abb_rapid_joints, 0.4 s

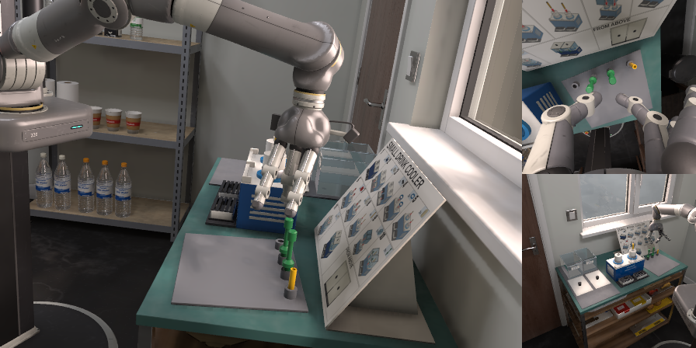R joints 9 58 36 53 -62 93 76, 780 65 180, 0 -5 -100, 12 -99 5, 23, tips 0 -24 176, 30 124 157, 0 22 178, -30 123 158. Torso joints 730. Base. Camera 1107 -781 507, -41 86 -31, 88 46 11
MoveAbsJ [9.3,58.2,36.3,52.8,-61.6,92.9,75.7], vmax, fine, tool0;
g_MoveTo 23.3;
Set_thumb [0.0,-24.4,176.1];
Set_index [30.3,124.4,157.0];
Set_middle [0.0,22.2,178.5];
Set_ring [-30.3,123.2,158.4];
Set_torso [729.9];
Set_base [0.0,0.0,0.0];

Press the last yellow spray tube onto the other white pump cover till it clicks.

MoveAbsJ [8.8,70.0,31.9,36.6,-61.4,94.2,70.8], vmax, fine, tool0;
g_MoveTo 23.1;
Set_thumb [0.0,-24.1,175.9];
Set_index [30.3,125.2,156.7];
Set_middle [0.0,22.1,178.5];
Set_ring [-30.3,124.5,157.5];
